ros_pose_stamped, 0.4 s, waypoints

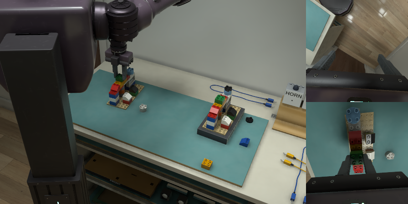R 412 -194 125, 0 0 -100, -45 -89 0, 30. L 433 353 455, 0 0 -100, 0 100 0, 110. Base. Camera -922 -262 991, 80 -5 -60, -5 -100 1
right_pose: {position: {x: 0.4124, y: -0.1936, z: 0.1250}, orientation: {x: 0.973, y: -0.230, z: -0.001, w: 0.000}}
right_gripper: {position: 0.0305}
left_pose: {position: {x: 0.4327, y: 0.3531, z: 0.4554}, orientation: {x: 0.000, y: -1.000, z: 0.000, w: 0.001}}
left_gripper: {position: 0.1100}
base: {forward: 0.0000, left: 0.0000, turn_left: 0.000}

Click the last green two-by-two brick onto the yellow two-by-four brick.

right_pose: {position: {x: 0.4124, y: -0.1936, z: 0.1210}, orientation: {x: 0.973, y: -0.231, z: -0.005, w: 0.001}}
right_gripper: {position: 0.0000}
left_pose: {position: {x: 0.4324, y: 0.3529, z: 0.4555}, orientation: {x: 0.000, y: -1.000, z: 0.000, w: 0.000}}
base: {forward: -0.0005, left: 0.0001, turn_left: 0.000}
